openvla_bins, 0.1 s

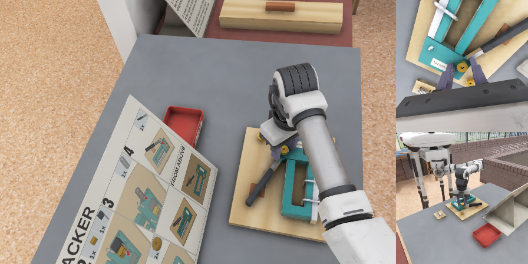R 197 40 775, 12 55 83, -84 49 -21, 36. Base. Camera 741, -13 -55 -83

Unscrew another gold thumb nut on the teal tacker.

128 128 128 128 128 128 1 128 128 128
